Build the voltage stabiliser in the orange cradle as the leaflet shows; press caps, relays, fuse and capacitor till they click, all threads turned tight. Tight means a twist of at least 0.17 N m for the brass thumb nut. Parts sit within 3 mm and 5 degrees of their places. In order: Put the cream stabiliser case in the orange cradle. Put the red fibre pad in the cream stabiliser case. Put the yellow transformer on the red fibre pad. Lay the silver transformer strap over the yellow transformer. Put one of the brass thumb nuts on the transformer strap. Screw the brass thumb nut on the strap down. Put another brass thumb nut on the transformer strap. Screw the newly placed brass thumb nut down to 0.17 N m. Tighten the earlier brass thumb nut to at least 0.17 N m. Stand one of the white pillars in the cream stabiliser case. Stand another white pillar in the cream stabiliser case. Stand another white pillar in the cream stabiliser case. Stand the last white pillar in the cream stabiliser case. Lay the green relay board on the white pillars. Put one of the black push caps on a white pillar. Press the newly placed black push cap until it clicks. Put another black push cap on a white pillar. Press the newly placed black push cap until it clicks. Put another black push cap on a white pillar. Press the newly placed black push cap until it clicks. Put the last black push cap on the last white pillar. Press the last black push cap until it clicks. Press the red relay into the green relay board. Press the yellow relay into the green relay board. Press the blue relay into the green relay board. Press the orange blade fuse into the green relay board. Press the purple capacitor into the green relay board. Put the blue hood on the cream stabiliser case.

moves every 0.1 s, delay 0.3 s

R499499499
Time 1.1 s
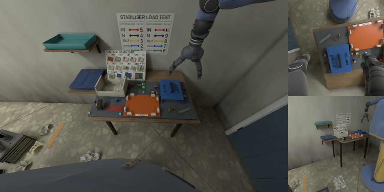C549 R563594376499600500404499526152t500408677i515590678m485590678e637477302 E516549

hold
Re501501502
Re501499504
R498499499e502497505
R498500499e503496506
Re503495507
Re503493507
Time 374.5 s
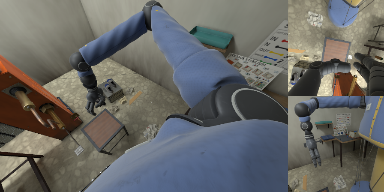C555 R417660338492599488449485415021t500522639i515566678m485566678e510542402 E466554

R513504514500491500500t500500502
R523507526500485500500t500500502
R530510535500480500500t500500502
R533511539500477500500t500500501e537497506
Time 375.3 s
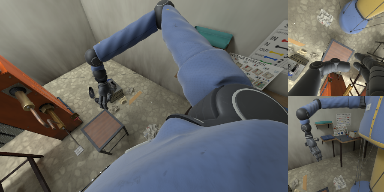C555 R431665355496599485480485403022t500522642i515566678m485566678e524542405 E466554

R534511541500477499500e525496501
R534511542501477499500t500500501e521494500
R534512540501476500500t500500501e518496499
R533513540501476500500t500500502e519497500
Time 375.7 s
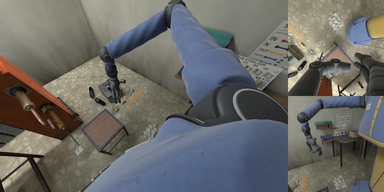C555 R446671373502599484514484402021t500522639i515566678m485566678e538541406 E466554

R532513541501477500500t500500502e516500500
R532515542501477499500t500500502e513500500
R531516541501477499500t500500501e509501500
R529516541501478500500t500500498e513510500
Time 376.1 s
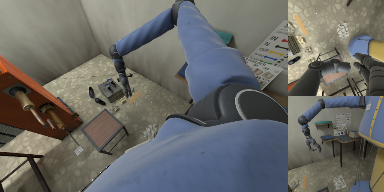C555 R460677391507599485547484413021t500522640i515566678m485566678e547539406 E466554

R529517542501478500500e513517500
R529519542501478499500t500500497
R527518542501478500500
R526520541501478500500t500499500e507519500
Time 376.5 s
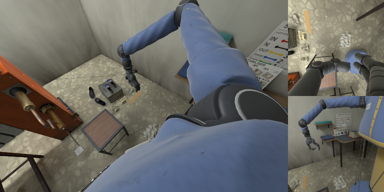C555 R474685409511599488573484433021t500522640i515566678m485566678e553540406 E466554

R526521542501478500500t500500501e507522500
R526521542501479500500
R525521542502479500500t500500502e506524500
R524521542502479500500t500500502e505526500
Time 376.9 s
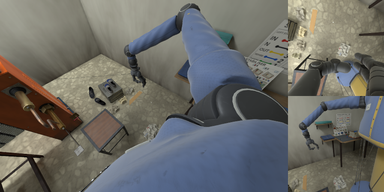C555 R486693427515599492590483460022t500522639i515566678m485566678e557545406 E466554

R525523542502479500500t500500502e504526499
R525523542502479500500t500500501e501523499
R525520542502479500500t500500498e499519499
R524520542502479500500e498524499
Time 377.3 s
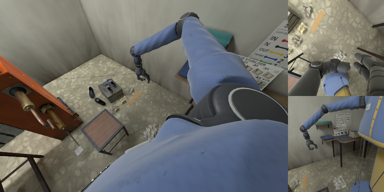C555 R497703446516599497598483490022t500522641i515566678m485566678e559553405 E466554

R524521542501479500500t500500497e496526498
R523520538501480500500e491520499
R520518534502482500500t500499500
R515513527502486500500t500500501
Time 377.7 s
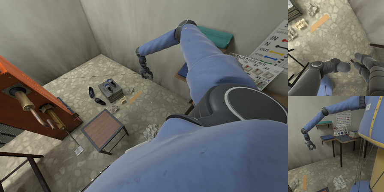C555 R508713465517599502596483520021t500522640i515566678m485566678e560561405 E466554

R510508518502491500500
R505503510502495501500t500500502
Rt500500502
Rt500500502
